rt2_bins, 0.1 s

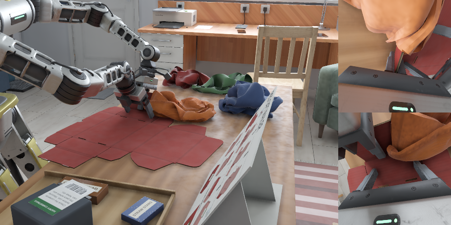R 440 195 18, 26 42 -87, 85 -52 0, 99. L 443 254 17, -16 -30 -94, -44 -83 34, 4. Base. Camera 579 -1168 534, -2 93 -35, 100 2 1

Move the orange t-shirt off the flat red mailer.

0 128 128 128 128 128 128 24 129 127 128 128 128 128 239 128 128 128
